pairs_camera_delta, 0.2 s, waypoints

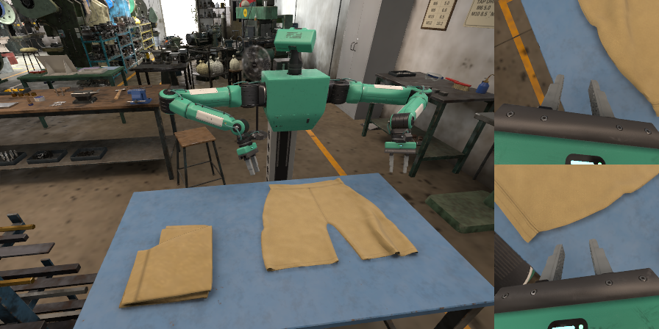R 34 29 1109, 32 94 14, -45 28 -85, 39. L 658 23 1063, -1 99 11, -89 -6 45, 39. Base. Camera 1564, -1 -84 -54

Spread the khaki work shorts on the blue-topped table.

R: position x=-1 y=-6 z=-4 rotation rx=+4.5 ry=+4.2 rz=+3.5 grip=+3 | L: position x=+6 y=-3 z=-11 rotation rx=+2.4 ry=-7.9 rz=-2.6 grip=+3 | base forward=+0 left=+0 turn_left=+0.0
